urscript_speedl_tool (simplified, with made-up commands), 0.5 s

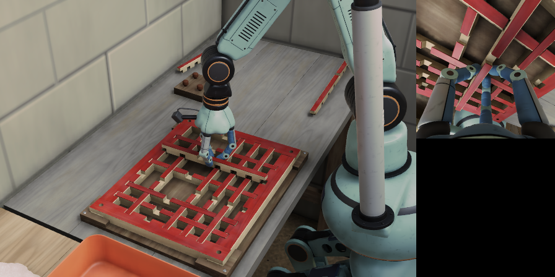R 12 837 1101, -3 100 -6, 48 7 88, 15, tips 0 -19 147, 11 8 145, -11 8 146. Base. Camera 889, 0 58 82, 100 0 0

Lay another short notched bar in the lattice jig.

speedl(in_tool([0.000, 0.000, 0.000, 0.00, 0.00, 0.00]), a=5)
rq_move(198)
set_thumb([0.000, -0.028, 0.007])
set_index([0.025, 0.017, 0.006])
set_middle([-0.026, 0.018, 0.007])
set_base([0.000, 0.000, 0.000])
